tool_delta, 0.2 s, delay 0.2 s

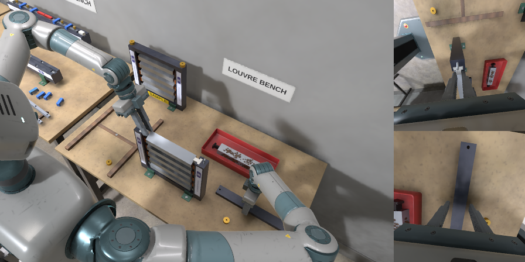R 252 1117 495, 0 100 0, -54 0 -84, 60. L -159 865 678, 32 93 -20, 52 1 86, 15. Base. Camera 1902, 3 79 62, 100 -3 0

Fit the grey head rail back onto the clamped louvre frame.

R500500510501500500500 L502501504500500500485 B500500500
